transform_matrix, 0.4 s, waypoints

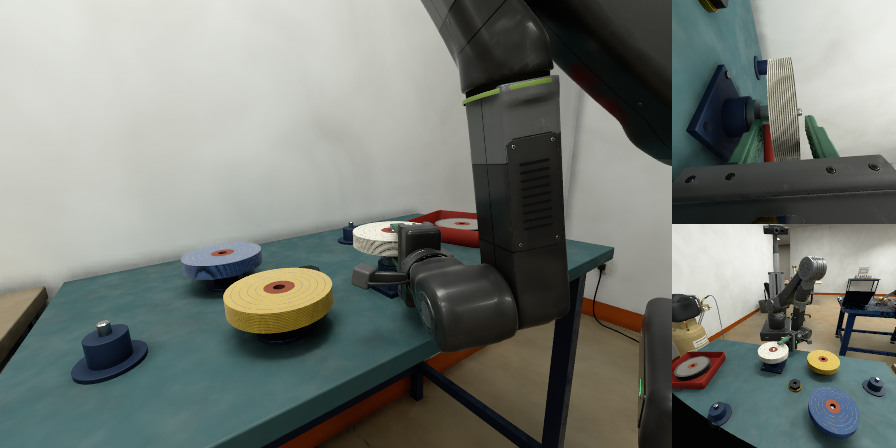R 482 53 87, 74 -67 1, -1 0 100, 49. Camera 201 490 243, 69 -69 -22, -72 -69 -5
matrix: 0.668 -0.006 0.744 0.482 0.744 0.004 -0.668 0.053 0.001 1.000 0.007 0.087; gripper: 0.049

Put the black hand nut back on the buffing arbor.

matrix: 0.668 -0.004 0.744 0.475 0.744 0.002 -0.668 0.059 0.001 1.000 0.004 0.088; gripper: 0.064
